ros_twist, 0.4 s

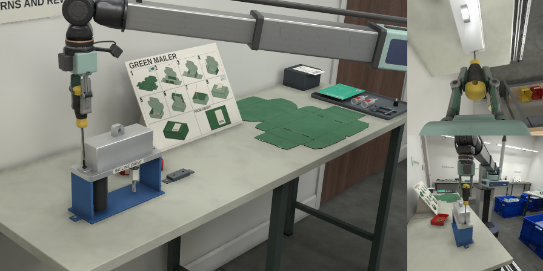R 832 -629 1076, 0 0 -100, 15 99 0, 31. Camera 1678 520 1581, -69 -62 -38, -68 73 5

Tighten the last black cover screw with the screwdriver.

twist: {linear: {x: -0.007, y: 0.006, z: -0.001}, angular: {x: 0.00, y: 0.00, z: 2.16}}
gripper: {position: 0.027}
